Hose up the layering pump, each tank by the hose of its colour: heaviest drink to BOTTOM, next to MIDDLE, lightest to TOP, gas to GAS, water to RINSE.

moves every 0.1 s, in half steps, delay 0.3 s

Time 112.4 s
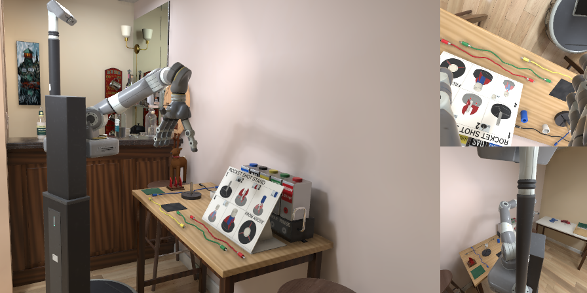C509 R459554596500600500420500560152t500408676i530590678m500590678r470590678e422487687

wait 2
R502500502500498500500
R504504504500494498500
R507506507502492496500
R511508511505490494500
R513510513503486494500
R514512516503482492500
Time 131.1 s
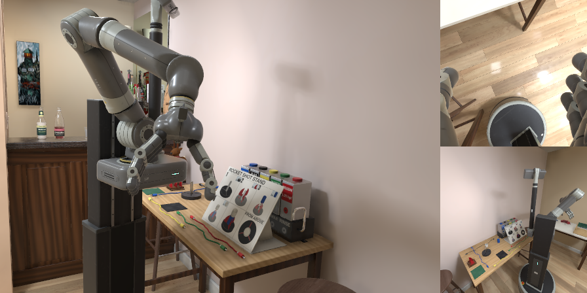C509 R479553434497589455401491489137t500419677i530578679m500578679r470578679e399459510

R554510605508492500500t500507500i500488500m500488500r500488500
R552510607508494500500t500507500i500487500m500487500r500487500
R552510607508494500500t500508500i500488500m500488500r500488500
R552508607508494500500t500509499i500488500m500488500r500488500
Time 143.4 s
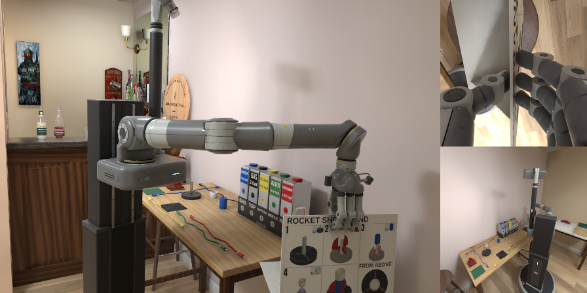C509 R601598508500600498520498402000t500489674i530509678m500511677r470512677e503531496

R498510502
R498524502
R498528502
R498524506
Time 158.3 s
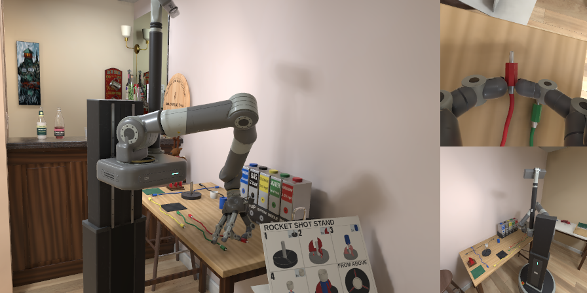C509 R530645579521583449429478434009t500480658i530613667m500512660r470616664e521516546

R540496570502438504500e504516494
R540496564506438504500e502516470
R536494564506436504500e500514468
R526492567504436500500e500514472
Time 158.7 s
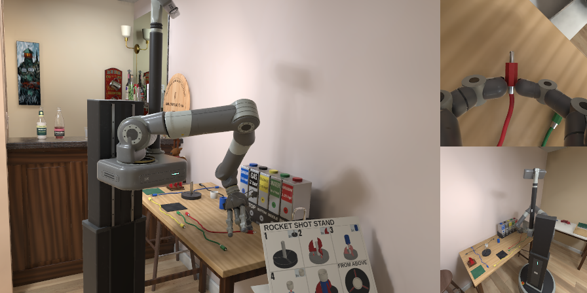C509 R539645597539582458467470410009t500480658i530618663m500512660r470616664e523521555

R508492576502436492500e502518492
R495496584501438486500e504520508
R487504591503442480500e506526528
R487514591505448478500e506534536
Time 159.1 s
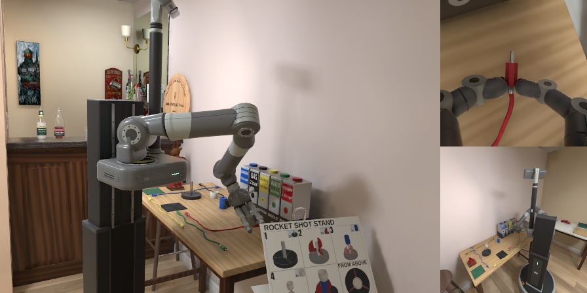C509 R544644613554582482513470405009t500480658i530620661m500512660r470617663e524524551

R498528572503462484500e504544534
R513536549503478490500
R511526523
R504508506
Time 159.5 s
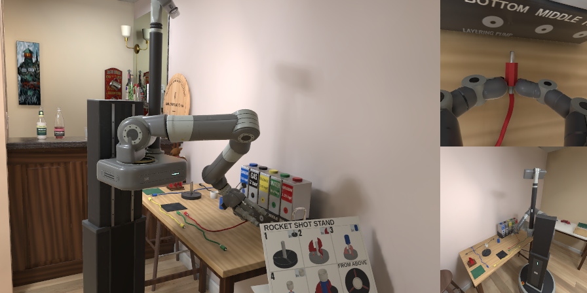C509 R543646633567574505543467416009t500480658i530620661m500512660r470617663e525531559

hold
Ri500499501
R502500500r500499501
R520498507500504500500r500498502
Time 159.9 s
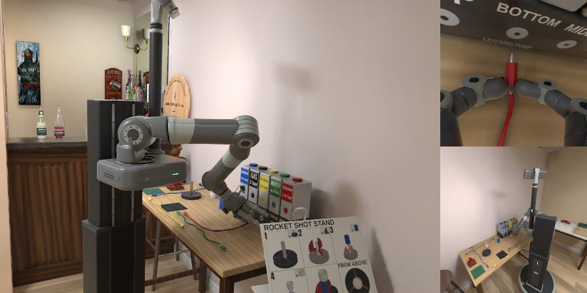C509 R545650636568573508545467417009t500480658i530620661m500512660r470617663e525535560

R537496512500506502500
R531496512500504502500r500498502
R519496509500504502500
R506492506498506504500t500503499r500500499
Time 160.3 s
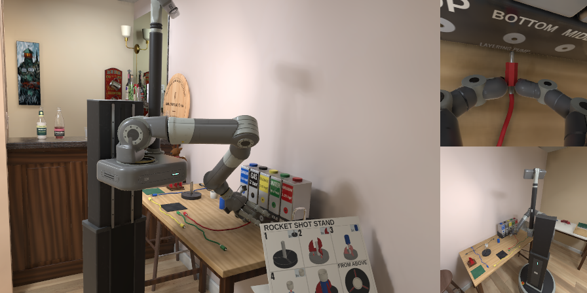C509 R549650637568573507544467416009t500480658i530619662m500512660r470616665e525534561

R502488504496506506500r500502498
R504488504496508506500t500504499i500499501m500494497r500501499
R504490504496506504500t500505498i500498501m500493496r500497502
R504494504502502496500m500492496
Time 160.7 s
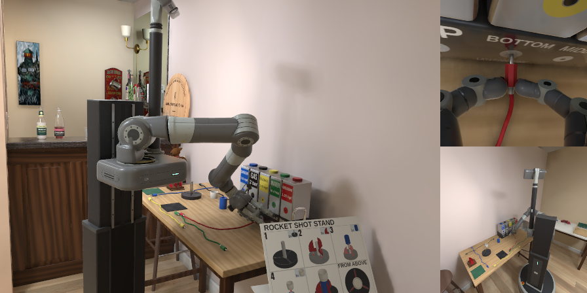C509 R551648639566575504542468415008t500480658i530619662m500512660r470614666e525533563

R504498502507496486500t500506497i500499501m500491496r500495503e502516494
R502504496516488467500t500506497i500496503m500493497
R498506496523482453500t500505498m500495498
R496504498527478448500t500502501i500508493m500502503r500514489
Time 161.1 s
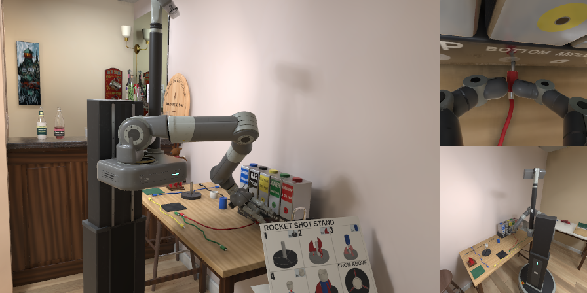C509 R552647639568573503539467414000t500484657i530617663m500505657r470612667e524533564

R498504500525480453500t500503502e497584480
R496504500516488471500t500504501m500502503
Rt500505500
Rt500502499i500499500m500497499r500500501
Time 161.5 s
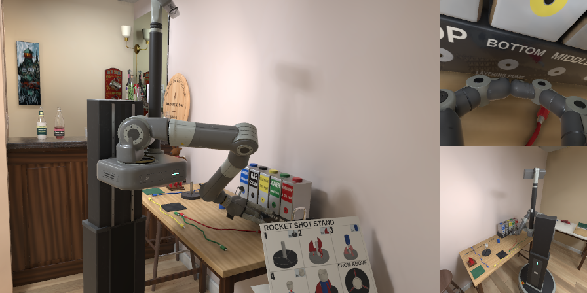C509 R553647639587544525540469414000t500485658i530621661m500506659r470620661e525546561

R500500498t500502498i500495505r500497503
Ri500493506r500494505
R498486498500500502500t500501499m500499499
R496462496500502504500t500493500i500499500m500508500r500499500
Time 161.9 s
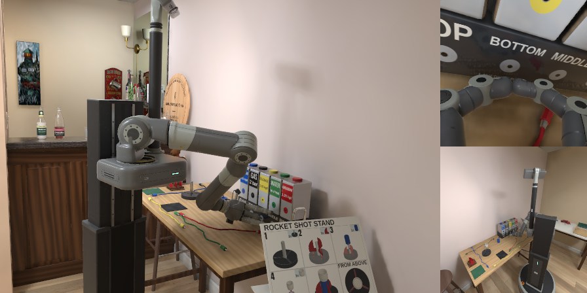C509 R553647639588539527540470414000t500487659i530622659m500507660r470624658e524549560

R493438482499506514500t500484502i500505496m500519501r500504496
R488420459496510530500t500481500i500507494m500523500r500506495
R485422441496516544500t500485500m500518500r500504497
R482442437499524552500t500491500
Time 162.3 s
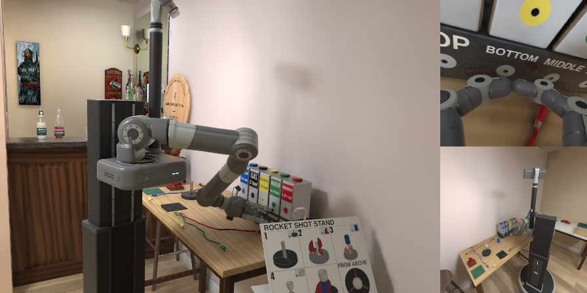C509 R552640638586544526540472413008t500482659i530619662m500513660r470620660e525542556

R485466445503532554500i500503497r500501500
R494490460503540550500t500498500
R505510480502548544500t500499499
R512534499500554538500t500500499
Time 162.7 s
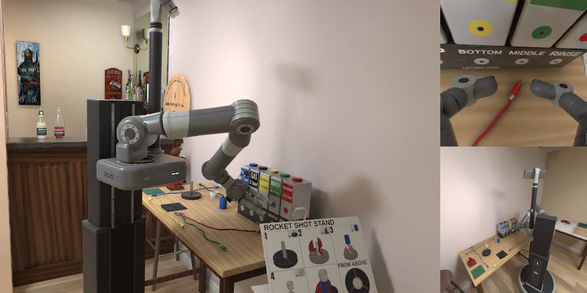C509 R548628626572568514535483408039t500468659i530622660m500530660r470624657e522520545

R515552509500550530500e515530553
R513560509499538520500e516548541
R508552504501522512500e512542527
R502528502500510506500e506526508
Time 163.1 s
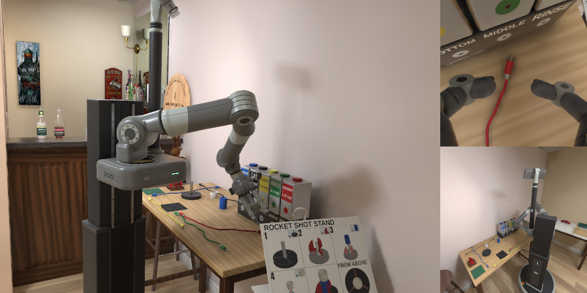C509 R549634622546588492499491400040t500467658i530623659m500531660r470625657e522515548

Re502508502
hold
hold
R510530495500502498500t500505500i500502498m500495500
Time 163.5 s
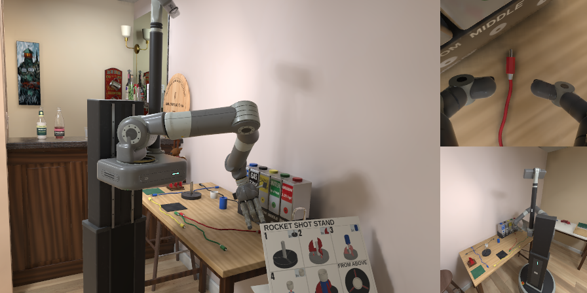C509 R550641623540591487489490401040t500467658i530623659m500531660r470625657e523521552

R520558493500504498500
R514564495t500505500e508554504
R506552498502502500500t500504500m500495500
R502536498m500495500
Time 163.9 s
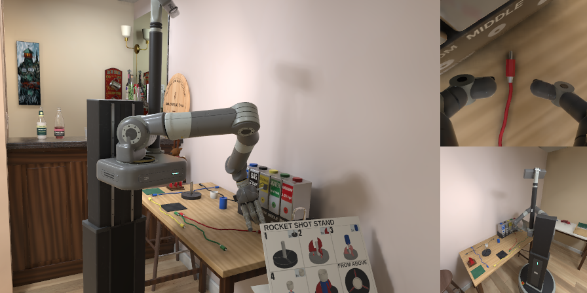C509 R552648622540590486487490401035t500470658i530622659m500528660r470625657e524525553

R500520500
Rt500503500m500495500
R498502500m500495500
R498502498t500503500
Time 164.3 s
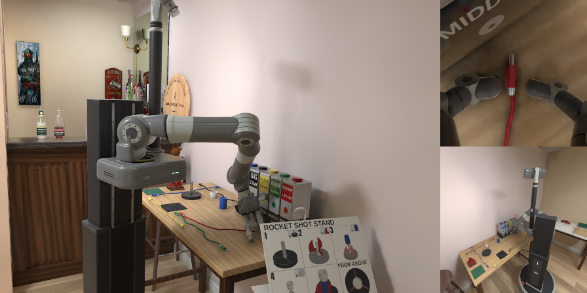C509 R554656622540590486486491401026t500474657i530622660m500523660r470625657e525532554

Rt500503500m500495500
Rt500504500m500495500
hold
Rt500504500m500495500
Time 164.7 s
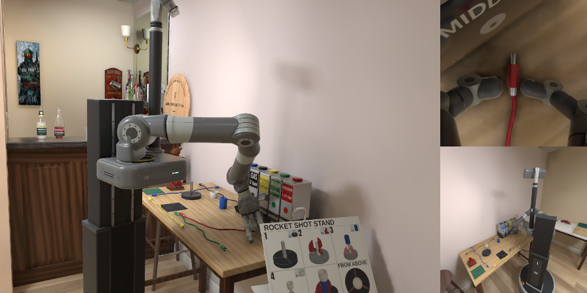C509 R553656622540590486486491401018t500476657i530622660m500518660r470625657e525533554

Rt500504500m500495500
Rm500501500
Rt500505497i500501499m500491494r500498502
Rt500511493i500498502m500480487r500495504
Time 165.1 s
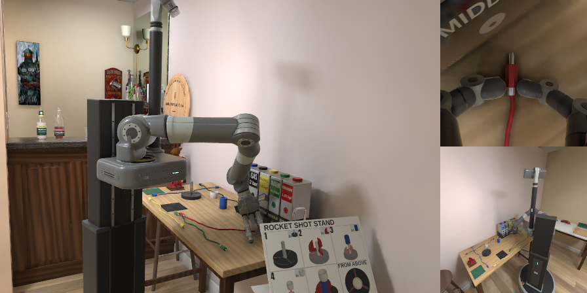C509 R553656622540590486486491401011t500479657i530622660m500514660r470625657e525533554

Rt500516490i500494505m500472480r500492507
R500496500498500498500t500513493i500490507m500477486r500492506
R498474500498498494500t500511494i500490507m500481489r500492506
R492448500497492490500t500512493i500492506m500480488r500492506
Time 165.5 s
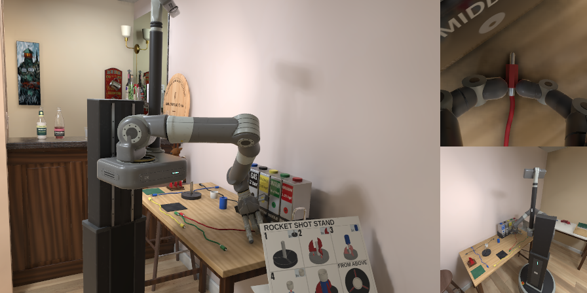C509 R553656622540590486486491401009t500481657i530619662m500512659r470621661e525533554

R484430499495476484500t500509495i500492505m500484491r500492505e491444490
R476426501491456480500t500508496i500492505m500487493r500492505e489444485
R467446510487444481500t500509495i500497502m500485492r500492505e491460488
R465474522485442481500t500511494i500497502m500483490r500492505e496482506
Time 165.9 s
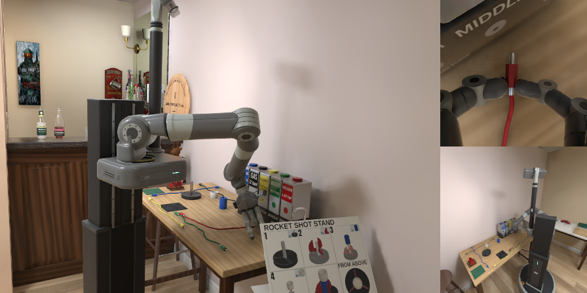C509 R552646622548587488495490401008t500480658i530609670m500512660r470611668e524524553

R470512544481446479500t500512493m500480488r500492505e506518540
R481540561479452477500t500514491i500499500m500477485r500494503
R503554556485470483500t500516490m500475483r500497501
R520552537494486492500t500518489i500501499m500473481
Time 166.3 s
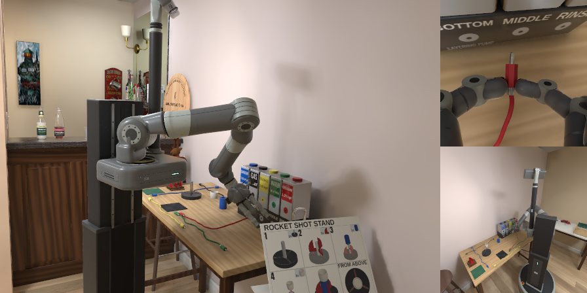C509 R545640627563578503534476409008t500480658i530603673m500512660r470602673e523520555

R517530515i500497501r500498501
R506510504t500519489i500496502m500471480r500496501
Rt500518490i500495502m500473482r500496502
Rt500514492i500494503m500477486r500495502
